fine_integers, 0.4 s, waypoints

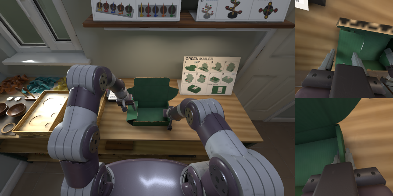R 486 -147 28, 56 0 -83, 1 -100 0, 14. L 476 116 96, 6 -16 -98, 1 -99 17, 56. Base. Head 0 50. Camera 17 0 751, 64 0 -77, 0 -100 0
48646,-14663,2793,-30002,-172,-9281,1351,47610,11649,9583,29740,165,942,5557,0,0,0,7,8713

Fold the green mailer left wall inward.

48648,-14526,2019,-29943,-109,-9512,906,47753,7689,7023,29706,168,915,6044,4,3,1,5,8712
